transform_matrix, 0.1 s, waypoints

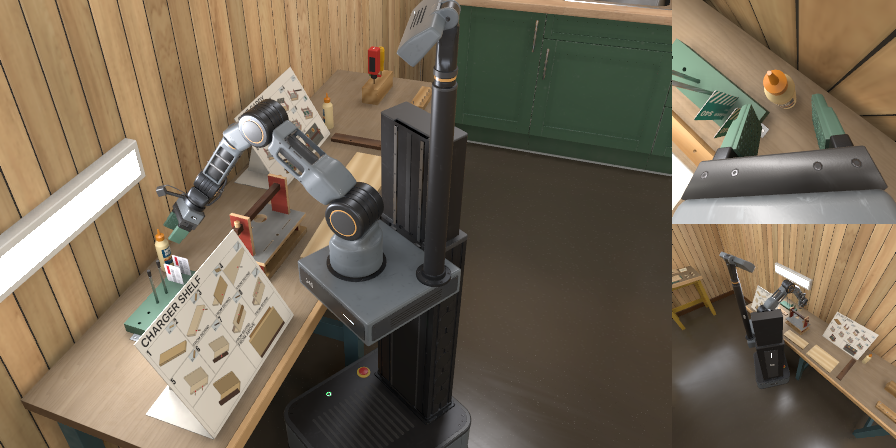R 368 -482 125, 68 -17 -71, -23 -97 1, 60. Base. Camera 844 1057 1305, -45 -65 -61, -80 59 -5
matrix: 0.694 -0.232 0.681 0.368 -0.160 -0.973 -0.169 -0.482 0.702 0.008 -0.713 0.125; gripper: 0.060
base: 0.000 0.000 0.000

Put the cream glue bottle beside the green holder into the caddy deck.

matrix: 0.691 -0.234 0.683 0.369 -0.164 -0.972 -0.167 -0.483 0.704 0.003 -0.711 0.123
base: -0.001 0.000 0.001
